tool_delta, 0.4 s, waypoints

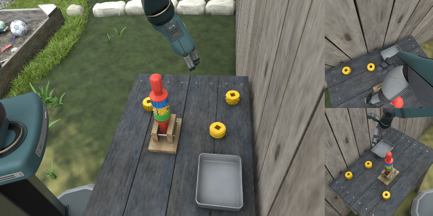R 14 403 599, 10 77 63, 40 55 -73, 70, tips 15 7 125, 21 92 126, 4 92 125. Camera 1533, -9 72 69, 99 12 0

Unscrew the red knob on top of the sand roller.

R452484482493537585489t500511499i500492500m500493500
